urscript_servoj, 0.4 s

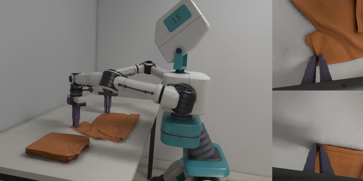R joints 109 40 -116 84 -74 78 128, 530 -257 795, 0 0 -100, -100 -1 0, 10. L joints 100 -2 -113 40 -66 83 -86, 605 47 795, 1 0 -100, -84 55 -1, 10. Torso joints 212. Base. Camera 76 1053 1213, 19 -96 -18, -98 -21 6
servoj([1.8962, 0.7045, -2.0229, 1.4670, -1.2951, 1.3625, 2.2357]) # right
rq_move(235) # right
servoj([1.7412, -0.0262, -1.9795, 0.6920, -1.1453, 1.4422, -1.4958]) # left
rq_move(235) # left
set_torso([0.212])
set_base([0.000, 0.000, 0.0000])

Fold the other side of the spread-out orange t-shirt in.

servoj([1.8984, 0.7150, -2.0255, 1.4877, -1.2959, 1.3641, 2.2452]) # right
rq_move(253) # right
servoj([1.7444, -0.0037, -1.9801, 0.7330, -1.1460, 1.4331, -1.4804]) # left
rq_move(251) # left
set_base([0.000, 0.000, -0.0003])
